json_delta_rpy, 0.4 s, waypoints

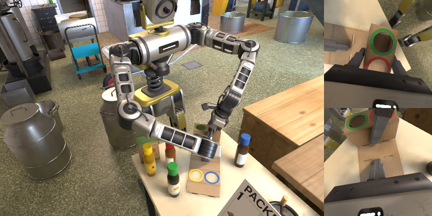R 442 -89 18, -42 50 -76, 76 65 1, 0. L 380 -7 32, -28 -30 -91, -62 78 -7, 71. Base. Camera 819 -569 696, -66 47 -59, 62 79 -7

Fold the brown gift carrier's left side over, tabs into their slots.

{"right": {"position": {"x": -1.8, "y": 0.2, "z": -6.2}, "rotation": {"roll": -0.3, "pitch": 0.1, "yaw": 0.0}}, "left": {"position": {"x": 0.7, "y": -0.2, "z": 0.0}, "rotation": {"roll": -0.1, "pitch": 0.0, "yaw": 0.0}, "grip": 0.60}, "base": {"forward": 0.0, "left": 0.1, "turn_left": 0.0}}
